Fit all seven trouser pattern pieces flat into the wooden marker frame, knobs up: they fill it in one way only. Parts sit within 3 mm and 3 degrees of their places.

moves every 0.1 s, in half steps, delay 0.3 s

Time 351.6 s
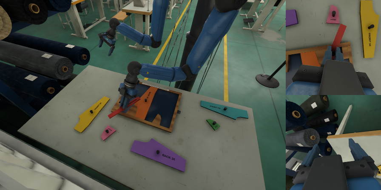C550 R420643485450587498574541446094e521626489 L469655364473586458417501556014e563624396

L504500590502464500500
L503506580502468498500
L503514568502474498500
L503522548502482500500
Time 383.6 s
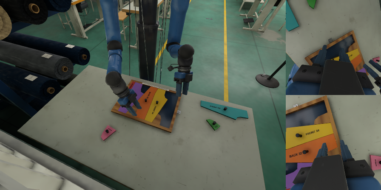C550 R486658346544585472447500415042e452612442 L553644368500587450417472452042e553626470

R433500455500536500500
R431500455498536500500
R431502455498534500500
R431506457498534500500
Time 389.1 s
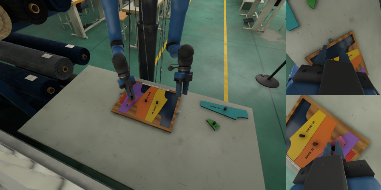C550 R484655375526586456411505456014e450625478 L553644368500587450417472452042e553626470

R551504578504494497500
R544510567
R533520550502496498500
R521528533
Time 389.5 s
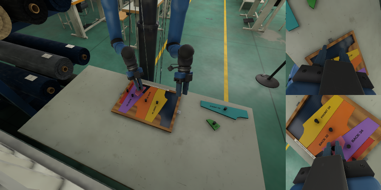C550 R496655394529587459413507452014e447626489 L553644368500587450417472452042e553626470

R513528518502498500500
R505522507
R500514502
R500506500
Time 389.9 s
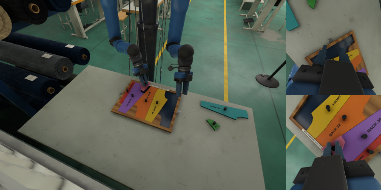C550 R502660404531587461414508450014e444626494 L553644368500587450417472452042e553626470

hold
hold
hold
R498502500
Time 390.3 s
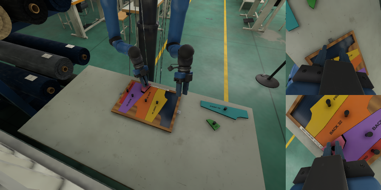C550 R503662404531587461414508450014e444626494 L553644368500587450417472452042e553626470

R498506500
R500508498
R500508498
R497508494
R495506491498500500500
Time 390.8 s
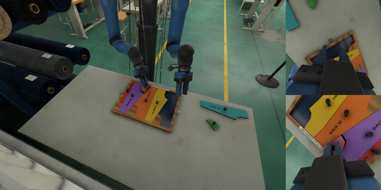C550 R503664404531587461414508450014e444626494 L553644368500587450417472452042e553626470

R497504494496500501500
R498502498494500503500
R500504502492500503500
R500504502490500503500
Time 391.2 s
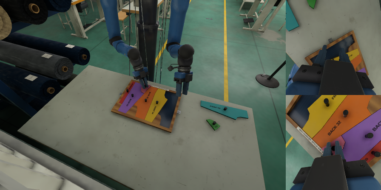C550 R502665403531586460414508450014e444626494 L553644368500587450417472452042e553626470

R500504502490500503500
R500504502492500503500
hold
hold
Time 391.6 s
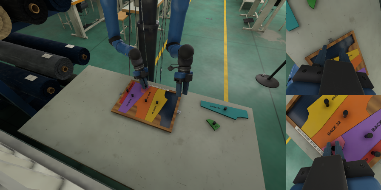C550 R502666403528584455414502449014e442626496 L553644368500587450417472452042e553626470

R500500500500500500500
hold
R500500500500500500528
hold
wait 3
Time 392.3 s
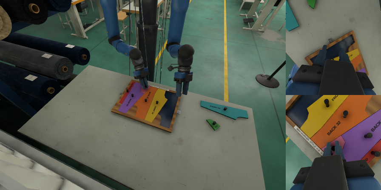C550 R502666403528584453414500449014e442626497 L553644368500587450417472452042e553626470

hold
R500498500 L502500500
R500488500 L511502494500498498500
R498474500 L525506489500494498500
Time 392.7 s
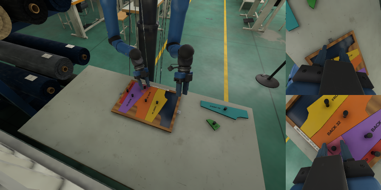C550 R502666403528584453414500449042e442626497 L553644368500587450417472452042e553626470

R489462493500504500500 L542512482501488496500
R476456485500508500500 L558516478503484494500
R458460473502514500500 L575522474503482492500
R441468466502520500500 L587524472503480490500
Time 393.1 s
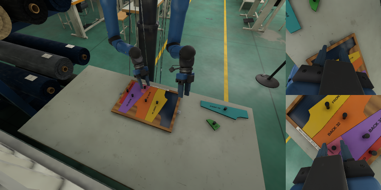C550 R501661403527584453413500450042e442626496 L558645365504587450418474448042e553626468

R422472460502526500500 L591524475503478490500
R408474460504528501500 L592522479503478490500
R400476463504530501500 L595524485505480489500
R399476468502532500500 L596524491507480489500
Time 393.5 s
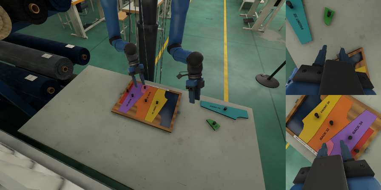C550 R488654396521584451407502463042e444626495 L576650359517587454426480436042e554626461

R397474474502530500500 L596522495507480491500
R398474480502530502500 L596520497505480491500
R409478486502528502500 L597518503507480491500
R422482491502522500500 L594514507507482491500
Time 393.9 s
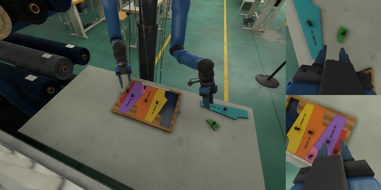C550 R466648388510586449401503485042e446626492 L597656357529587461435488425042e558624454

R443486496502516500500 L584510511507484491500
R464490499500512502500 L570510511507488493500
R482496498500506502500 L550512509505492495500
L533514508503494495500
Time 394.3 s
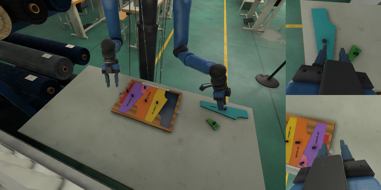C550 R449644386502586450400503502042e446626488 L618659358539587471446496416042e563622448

L517510504502496498500
hold
L498500500
hold
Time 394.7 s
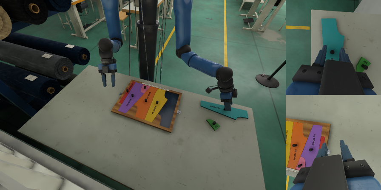C550 R447643386500587450400503504042e446626488 L626662359543587475450500414042e566621445

L500502500
L500514500
L498526500
L498526500
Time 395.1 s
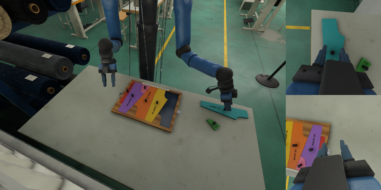C550 R447644386500587450400503504042e446626488 L626662359543587475450500414042e566621445

L500520500
L500512500
hold
hold
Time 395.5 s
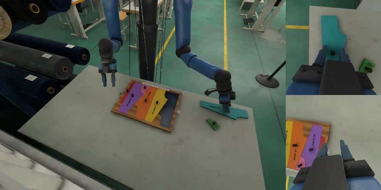C550 R447644386500587450400503504042e446626488 L626668359543587475450500414042e565621446

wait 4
L502498502
hold
hold
L498500500
L498500500500500500460
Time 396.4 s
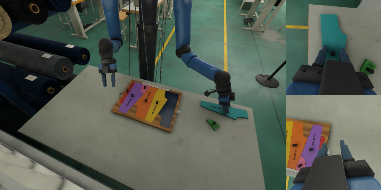C550 R447644386500587450400503504042e446626488 L626668359543587475450500414042e565621446

L500500500500500500460
L500500500500500500460
L500498500500500500462
hold
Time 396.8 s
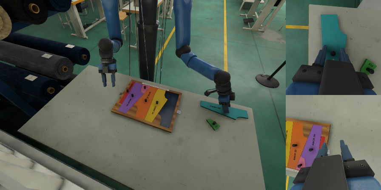C550 R447644386500587450400503504042e446626488 L626668359543587475450500414038e565621446

hold
hold
L500486500
L500470500
L494456501500504500500
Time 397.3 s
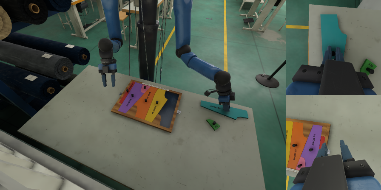C550 R447644386500587450400503504042e446626488 L626668359543587475450500414015e565621446

L484450500500508500500
L469456498500516500500
L457466498500522500500
L445480497500528498500
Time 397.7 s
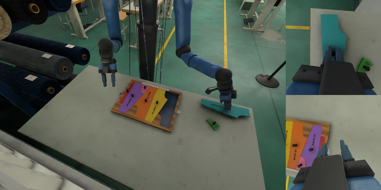C550 R447644386500587450400502504042e446626488 L625661359542587474448500415015e565622446

L437492497500534498500
L435498497498536500500
L433500495498536500500
L433500497500536500500
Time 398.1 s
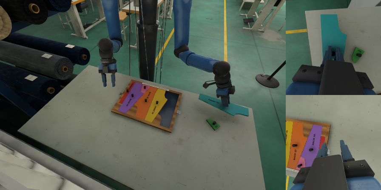C550 R447644386500587450400502504042e446626488 L614655359538586467433501426015e561623451

L431498497500536500500
L431500497498536500500
L433500497498536498500
L433498499500536500500
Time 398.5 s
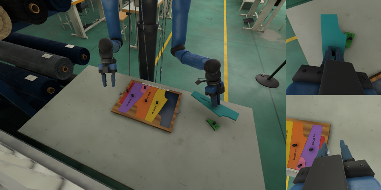C550 R447644386500587450400502504042e446626488 L599655358527586457415500447015e558625457

L431498499500536500500
L431500499498536500500
L433500499498534500500
L431498499500536500500
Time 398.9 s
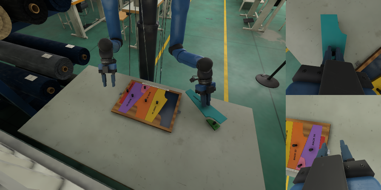C550 R447644386500587450400503504042e446626488 L584655357515586451404501473015e555626461

L431498499500536500500
L431498499498536500500
L431500499498536500500
L432498501498536500500
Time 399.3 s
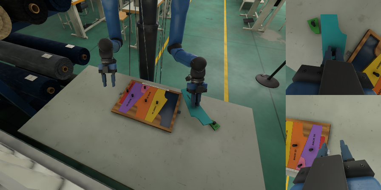C550 R447644386500587450400503504042e446626488 L569655357501585448400501500015e554626464

L432498501500536502500
L432498501500536502500
L434500501498534500500
L440506502498530500500
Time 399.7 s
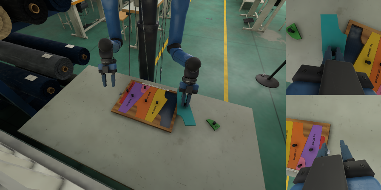C550 R447644386500587450400502504042e446626488 L554655357487585449404501527015e553626464

L450512503500526500500
L466520503500518502500
L480524501500512502500
L492524501
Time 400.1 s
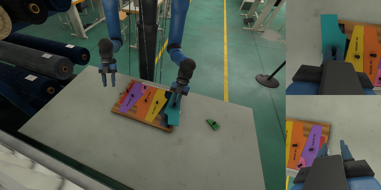C550 R447644386500587450400503504042e446626488 L540656357475585453413501550015e553626462

L498518500
hold
hold
hold
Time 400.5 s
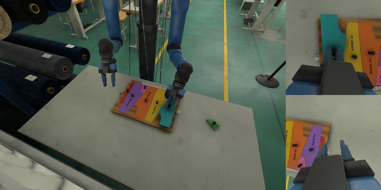C550 R447644386500587450400503504042e446626488 L536661357470584455417501556015e553626462

L500502502
L498506502
L498508502498500500500
L501508504
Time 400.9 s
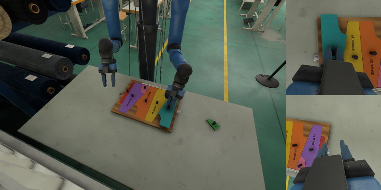C550 R447644386500587450400503504042e446626488 L536662358470584455417501556015e553626463

L505508509
L508506515502500500500
L508506511504500497500
L503508504504500497500
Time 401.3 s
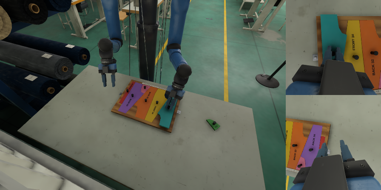C550 R447644386500587450400503504042e446626488 L536664358470584455417501556015e553626465

L500508500506500497500
L500506500
L500504500502500500500
L500502500502500500500
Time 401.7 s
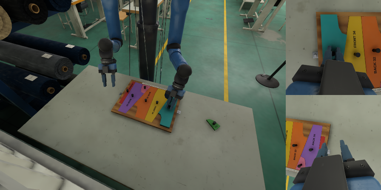C550 R447644386500587450400503504042e446626488 L537666360471585457417501556015e553626464

hold
hold
L500500500500500500527
hold
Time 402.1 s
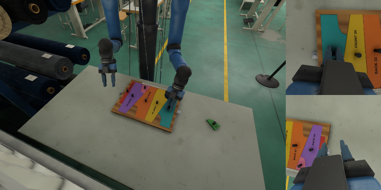C550 R447644386500587450400503504042e446626488 L537667360472587459417500556015e553626463

hold
hold
hold
hold
L500496500
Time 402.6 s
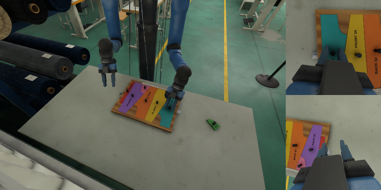C550 R447644386500587450400503504042e446626488 L537667360472587459417500556042e553626463

L500486500
L502476500
L510470497500502500500
L521470491500506500500
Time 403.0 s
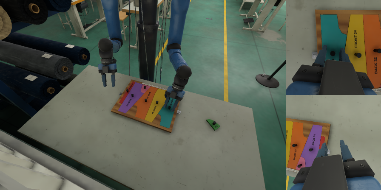C550 R447644386500587450400503504042e446626488 L537665360472587458417500556042e553626463

L538474483500510500500
L557482476500512500500
L575490470500516500500
L586496464500518500500
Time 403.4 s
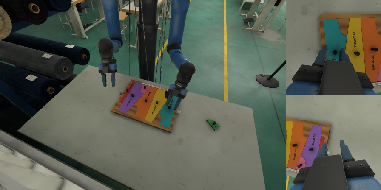C550 R447644386500587450400503504042e446626488 L543659357470586460420500561042e553625459

L592500461500520500500
L592500461500520500500
L590498461500520500500
L590498463498520500500
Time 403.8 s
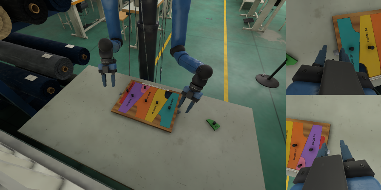C550 R447644386500587450400503504042e446626488 L560658350465586464429500570042e559622447

L590504463500518500500
L590508463500518500500
L580510467500516498500
L565514473500514498500
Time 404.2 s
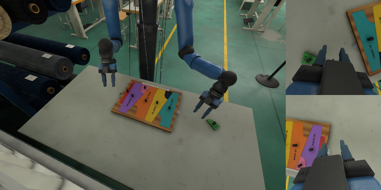C550 R447644386500587450400503504042e446626488 L579659342459586470440500580042e571615432

L546512482500510498500
L529508490
R498498502 L514504496500502500500
hold
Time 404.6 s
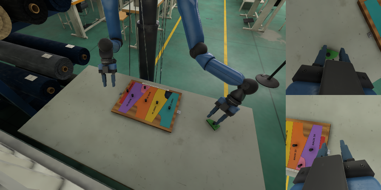C550 R447644386500587450400503504042e446626488 L594661336456586474450500586042e581605420

hold
R500500500
hold
hold
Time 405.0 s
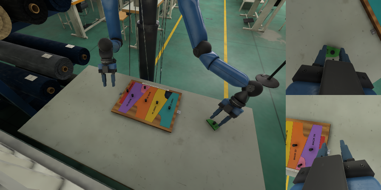C550 R447643386500587450400503504042e446626488 L596662335455586475450500587042e583603419

L498514500
L498528500
L500528500
L502522500
L500512500
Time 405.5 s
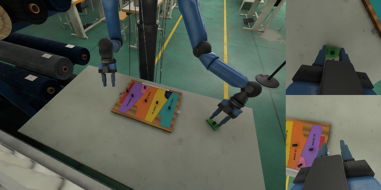C550 R447643386500587450400503504042e446626488 L596666335455586475450499587042e583602419

L500502500
hold
hold
L500500500500500500460
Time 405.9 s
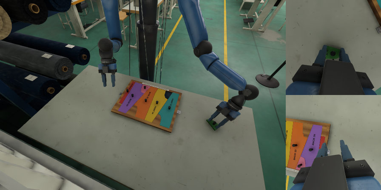C550 R447643386500587450400503504042e446626488 L596668335455586475450500587042e583602418

L500500500500500500460
L500498500500500500460
hold
L500500500500500500468
hold
L500498500
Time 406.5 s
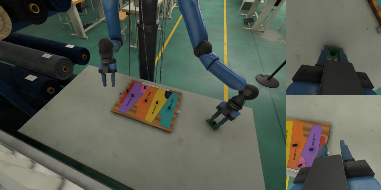C550 R447643386500587450400503504042e446626488 L596668335455586475450500587018e583602418

L500486500
L500472500
L496458503498496498500
L491452507498492500500
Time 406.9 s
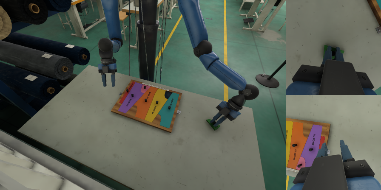C550 R447643386500587450400502504042e446626488 L596666335455586475450500587014e583602418

L484456514500484500500
L480466519500478500500
L473482524498472500500
L469494526498466500500
